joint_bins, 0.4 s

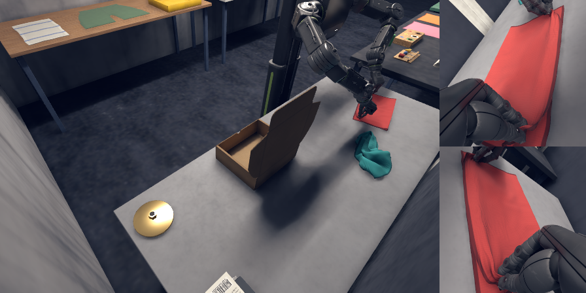R joints 79 44 -118 103 63 -22 13, 466 -103 25, 0 0 -100, 49 87 0, 0, tips 13 31 106, 21 40 105, 7 41 106, -9 36 47, -18 35 43. L joints 67 56 -111 124 16 -46 70, 398 142 24, -1 0 -100, -87 50 1, 0, tips 11 -32 106, 21 -42 105, 6 -45 106, -8 -36 47, -18 -35 43. Torso joints 760. Base. Camera 694 -1319 796, -51 48 -71, 68 74 1

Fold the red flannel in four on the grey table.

128 128 128 128 127 128 129 93 127 107 131 129 145 129 128 147 129 128 127 134 129 126 130 128 128 128 128 128 128 128 94 128 152 130 129 110 129 129 112 130 128 129 134 129 130 130 128 128 128 128
